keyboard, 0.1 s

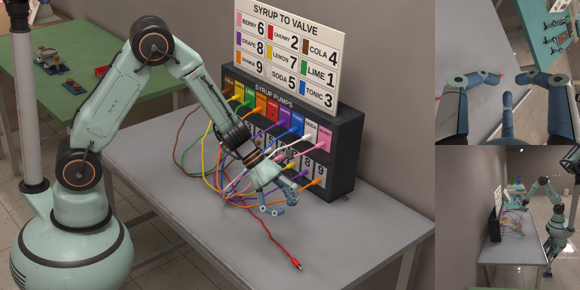R 193 947 1219, 60 68 -43, -32 -29 -90, 30, tips 0 -23 133, 20 11 132, -20 12 133. Base. Camera 1101, 0 52 85, 100 0 0

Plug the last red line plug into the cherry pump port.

> d1 f10 s7 i1 e3 j2
